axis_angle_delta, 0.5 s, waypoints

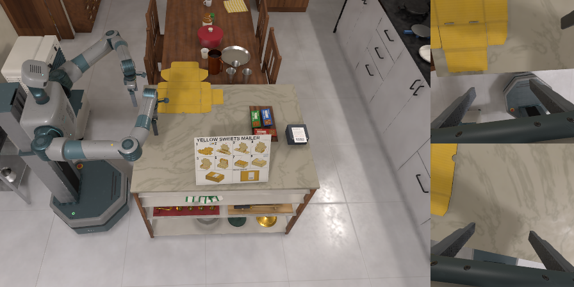R 603 9 112, 0 0 -100, 0 -100 0, 128. L 480 236 129, 0 0 -100, 0 -100 0, 128. Base. Camera 763 -1225 1637, 10 57 -82, 99 -13 3

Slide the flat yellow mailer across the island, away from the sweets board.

right position: -0.1 -0.1 0.1
left position: -0.1 -0.1 0.1; rotation: 0.58 -0.80 -0.14 0.1
base: 1.2 12.5 -2.6
